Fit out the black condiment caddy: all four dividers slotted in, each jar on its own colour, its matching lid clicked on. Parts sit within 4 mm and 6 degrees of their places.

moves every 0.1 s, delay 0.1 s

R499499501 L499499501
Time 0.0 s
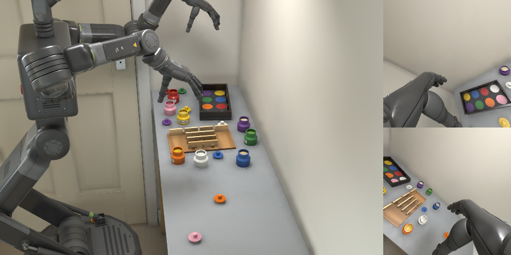C532 R489683585500600500597500526096t515488623i521606624m504606625r487607622l472604602e412628521 L508676711500600500403500474096t515512623i521394624m504394625r487393622l472396602e440688724

R499495501 L498495501
R498488501e503499495 L498487501e500490496
R498479500e504494493 L498479501e499482493
R498475500e504487494 L498475500e498478492
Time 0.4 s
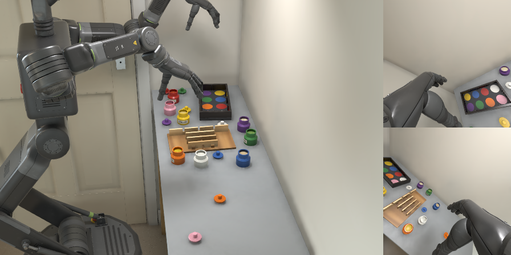C532 R489680585500600500596500526096t515488623i521606624m504606625r487607622l472604602e412628520 L507672711500600500403500474096t515512623i521394624m504394625r487393622l472396602e440686724

R498478501e504483497 L499479500e498480493
R499483502e504485498 L500484502e498485494
R500491502e503493498 L500493502e499494494
hold
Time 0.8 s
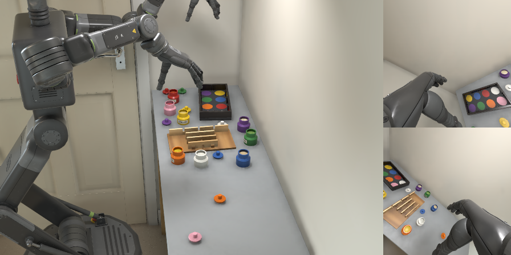C532 R489672585500600500597500526096t515488623i521606624m504606625r487607622l472604602e414622518 L507664711500600500403500474096t515512623i521394624m504394625r487393622l472396602e440678721

R499500501
hold
hold
hold
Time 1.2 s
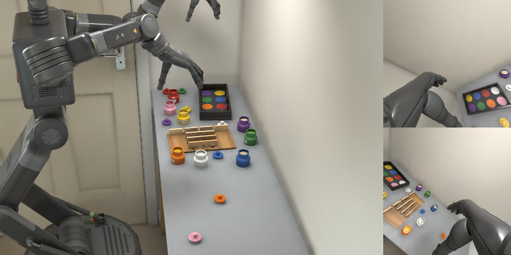C532 R489672585500600500597500526096t515488623i521606624m504606625r487607622l472604602e414622518 L508665711500600500403500474096t515512623i521394624m504394625r487393622l472396602e440678720

B500496499
B500489497
B499479494
B499470491
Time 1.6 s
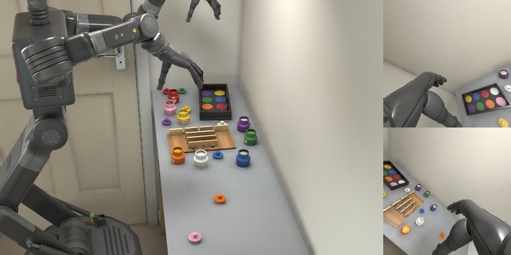C532 R489672583500600500597500526096t515488623i521606624m504606625r487607622l472604602e414622516 L508665709500600500403500474096t515512623i521394624m504394625r487393622l472396602e440678718

B498462488
B498455486
B498449484
B498445483
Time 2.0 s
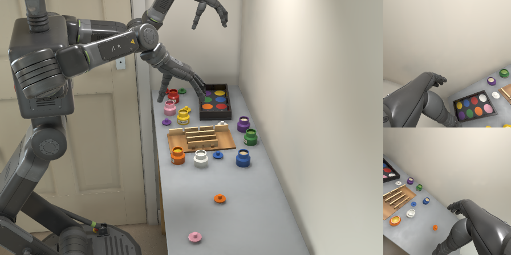C532 R491672561500600500598500522096t515488623i521606624m504606625r487607622l472604602e413622500 L515664687500600500402500478096t515512623i521394624m504394625r487393622l472396602e446678701

B497442482
B497439481
B497438481
B497439482
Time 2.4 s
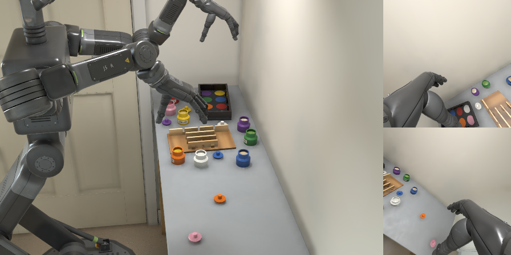C532 R491672531500600500599500517096t515488623i521606624m504606625r487607622l472604602e411622475 L522665655500600500401500483096t515512623i521394624m504394625r487393622l472396602e454678674

B497441483
B497446483
B498451484
B498457487
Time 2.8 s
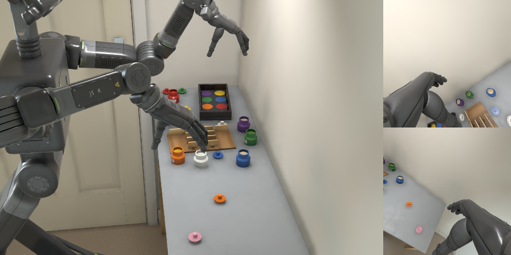C532 R491672501500600500599500512096t515488623i521606624m504606625r487607622l472604602e407622449 L528664623500600500401500488096t515512623i521394624m504394625r487393622l472396602e461678646

B499464489
B499471491
B499480494
B499490497
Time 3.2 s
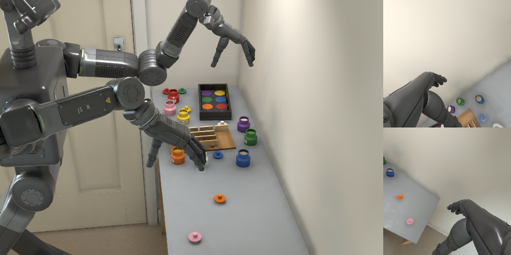C532 R489672484500600500600500509096t515488623i521606624m504606625r487607622l472604602e405621433 L530664604500600500400500491096t515512623i521394624m504394625r487393622l472396602e465678627

hold
hold
hold
hold
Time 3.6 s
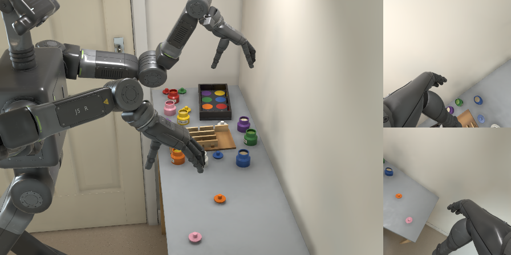C532 R489672483500600500600500509096t515488623i521606624m504606625r487607622l472604602e404621430 L530665604500600500400500491096t515512623i521394624m504394625r487393622l472396602e465678624

hold
hold
hold
hold
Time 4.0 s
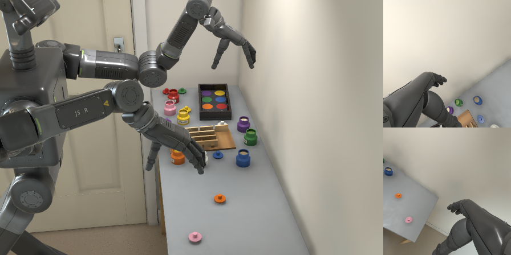C532 R489672482500600500600500508096t515488623i521606624m504606625r487607622l472604602e404622430 L530664602500600500400500492096t515512623i521394624m504394625r487393622l472396602e465678624

hold
L499499501
R499499500 Li501500500r500508501l500501501
Li502500500m501500500r500538496l502520507
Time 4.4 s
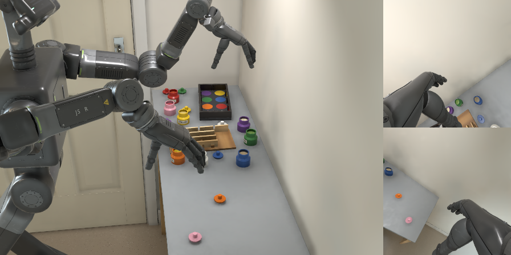C532 R489672482500600500600500509096t515488623i521606624m504606625r487607622l472604602e404622430 L530664603500600500400500492096t515512623i521394624m504394625r487393622l472396602e465678624

Lm502500500r502562471l505552498
Li502500500r502552451l507562471
Lr503524452l505539452
Ll502512464
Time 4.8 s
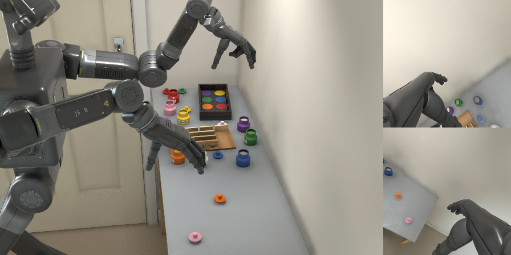C532 R489672482500600500600500508096t515488623i521606624m504606625r487607622l472604602e404622430 L530664602500600500400500492096t515512623i524395624m506394625r490459583l478459588e465678624

Ll500499484
hold
L498502503500502500500t500495501i500509501m500506500r500500499l500499497
L496506506500505500500t500489501i500514501m500511500e497507509
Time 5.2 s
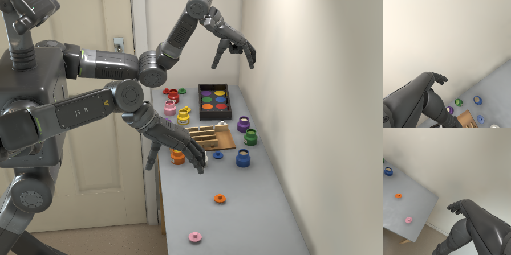C532 R489672482500600500600500508096t515488623i521606624m504606625r487607622l472604602e404622430 L530664603500600500400500492096t515512623i524395625m506394625r490460567l478461561e465678624

L495513510500509499500t500489501i500513500m500512500e494512520
L493521514500513499500t500487500i500511500m500512500e489517531
L491526518500516499500t500488500i500512500m500512500e486521534
L490527519499517499500t500488500i500512500m500512500e485523528
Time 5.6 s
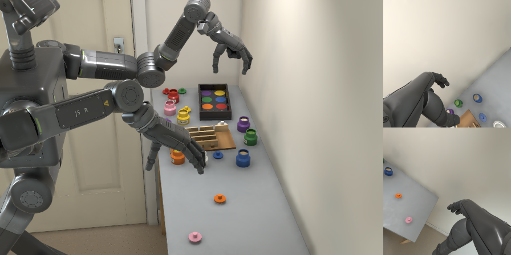C532 R489672482500600500600500508096t515488623i521606624m504606625r487607622l472604602e404622430 L528671607501600501400501506070t515497624i524413625m506410625r490460566l478461560e463682631

L490528518499518499500t500488500i500512500m500512500
L491527517499518499500t500489500i500512500m500512500
L491528518500518499500t500490500i500512500m500512500
L491528519499518500500t500491500i500512500m500512500
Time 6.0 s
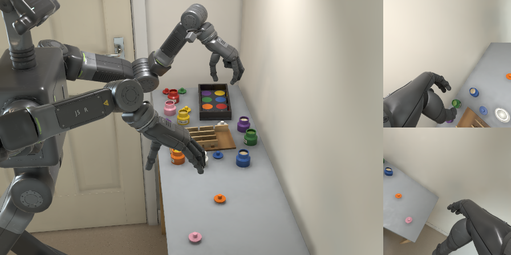C532 R489672482500600500600500508096t515488623i521606624m504606625r487607622l472604602e404622430 L525683614502600500405502531040t515482624i524429626m506425625r490460566l478461560e456692642

L491528519499518500500t500490500i500506500m500512500
L491528519499518499500t500490500i500505500m500505500
L491528519499518499500t500497500i500502500
L491528519499518499500t501492498i499506498m500505498r500500499l501500499
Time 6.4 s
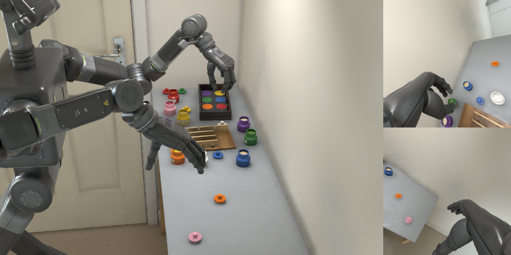C532 R489672482500600500600500508096t515488623i521606624m504606625r487607622l472604602e404622430 L521695621503600498417504555018t515471625i524438626m506437626r490460566l478461560e448700648

L492528518500518499500t500499500i500501500m500503500r499500500l501500500
L491528518500517500500t500495499i499502499m500502499r499500500
L491528518499517500500t501486495i499506498m500506497r500500498l500500498
L491528518499518500500t499500500i500499500m501500500r501500500l500501500
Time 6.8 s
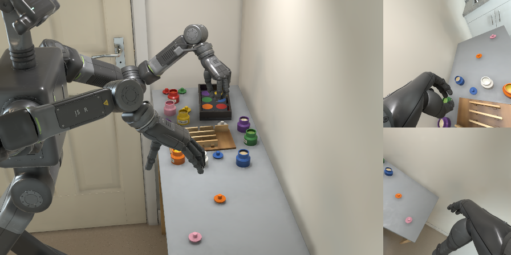C532 R489672482500600500600500508096t515488623i521606624m504606625r487607622l472604602e404622430 L518707628503600497433504574010t516466624i523442625m506440624r490460566l479461559e442705653

L492528518499518499500t500495499i500502500m500503500r500500499l500500499
L492527519499518499500t499507503i501495502m500496502r500500501l500500501
L492528518499518500500r500500501
L491528518499518500500
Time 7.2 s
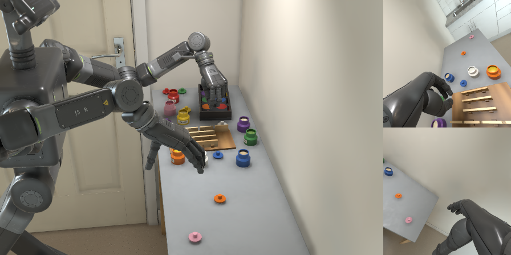C532 R489672482500600500600500508096t515488623i521606624m504606625r487607622l472604602e404622430 L515719636503600494454507589007t515464623i524442625m506441625r490460565l478461559e438707656

L491528517500518500500
L492528517500517499500
L494527514499514499500
L495526511499510500500
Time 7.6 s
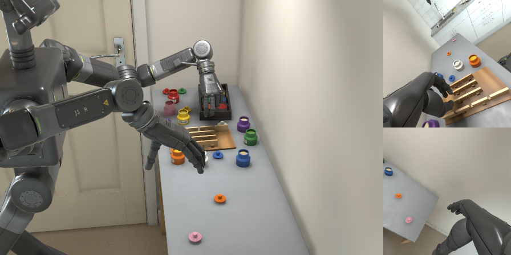C532 R489672482500600500600500508096t515488623i521606624m504606625r487607622l472604602e404622430 L511731642502600493478508597012t515467624i524440626m506439625r490460566l478461559e437706658

L497520506500506500500
L498513502
L499507500
hold
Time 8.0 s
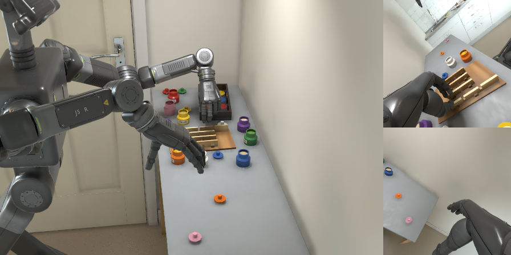C532 R489672482500600500600500508096t515488623i521606624m504606625r487607622l472604602e404622430 L510739645501600492485508599012t515467624i524440626m506439625r490460566l478461559e437707658

hold
hold
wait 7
L498504501
L497511501500501500500
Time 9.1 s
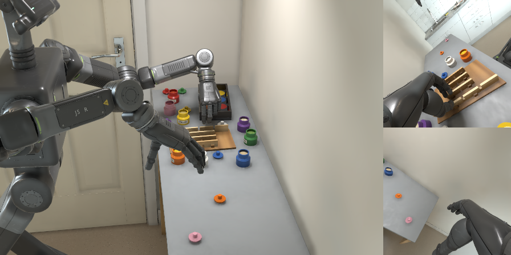C532 R489672482500600500600500508096t515488623i521606624m504606625r487607622l472604602e404622430 L510739644501600492485508599012t515467624i524440626m506439625r490460566l478461559e437707658

L497515501
L498516500t500497500i500504500m500502500
L499513500t500495500i500506500m500504500
L499509500t500495500i500506500m500504500
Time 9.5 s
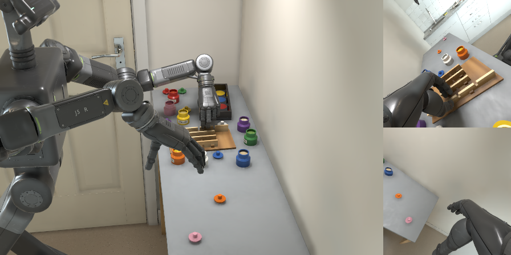C532 R489672482500600500600500508096t515488623i521606624m504606625r487607622l472604602e404622430 L509745645501600492486508599009t515465624i524442626m506440625r490460566l478461559e436708657

L499504500t500495500i500507500m500505500
Lt500501500i500502499m500505500
Lt500501500m500505500
L500500499t501493498i499505498m500500499
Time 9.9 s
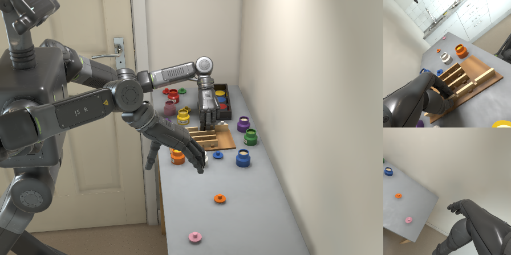C532 R489672482500600500600500508096t515488623i521606624m504606625r487607622l472604602e404622430 L509747645501600492485508599004t515465625i524446626m506446626r490460566l478461559e435709657

Lt501486496i498507499m500501499r500500498l501500498
Lt502482494i498508498m500503497r500500497
Lt501485495i497509497m500505497r500500497l501500497
Li498510496r500500497
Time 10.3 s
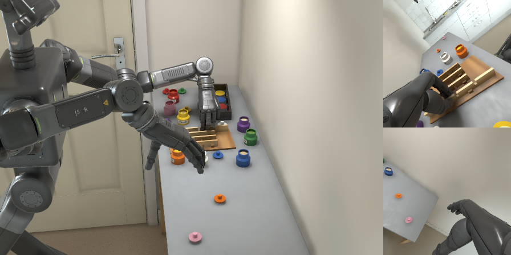C532 R489672482500600500600500508096t515488623i521606624m504606625r487607622l472604602e404622430 L509747644501600492485508599001t515462625i524446627m506445625r490460564l479461558e436709657

Lr500500497l500500498
L499496500r500500497l500500498
L499493500
L499489501i497509497r500499497l500499498
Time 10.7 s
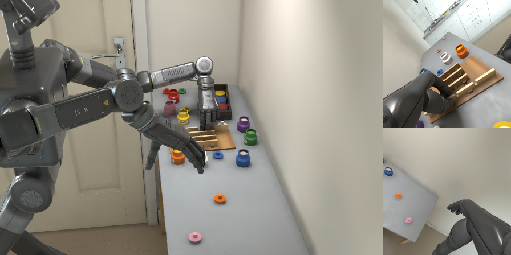C532 R489672482500600500600500508096t515488623i521606624m504606625r487607622l472604602e404622430 L509747644501600492485508599001t515462625i525446626m507445625r490460560l479461555e435709657

L500486501
L500481500t502486495l500499498
L500477501r499499498l500499498
L500471505500497500500
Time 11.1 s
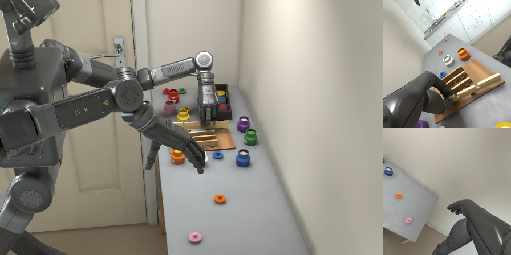C532 R489672482500600500600500508096t515488623i521606624m504606625r487607622l472604602e404622430 L509740644501600492486508599001t514462625i525447626m507445625r490459558l479459552e436708657

L501469511500493500500
L502476520500487500500i497508497r500498499l500499499
L504487526500482500500
L504496530500480500500
